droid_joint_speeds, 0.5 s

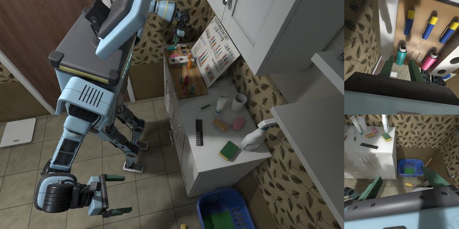R joints -14 34 83 131 -82 95 -41, 240 -516 254, 75 26 -61, 47 -86 21, 110. L joints -26 88 27 86 -86 92 13, 291 618 74, -29 -10 -95, 31 -95 0, 40. Torso joints 473. Base. Camera 416 -622 974, -6 54 -84, 99 13 1

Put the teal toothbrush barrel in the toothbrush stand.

[0.00, 0.00, 0.00, 0.00, 0.00, 0.00, 0.00, 0.00, -0.08, 0.10, -0.10, -0.06, 0.13, -0.12, -0.01, 0.64, 0.000, 0.000, 0.000, 0.000]
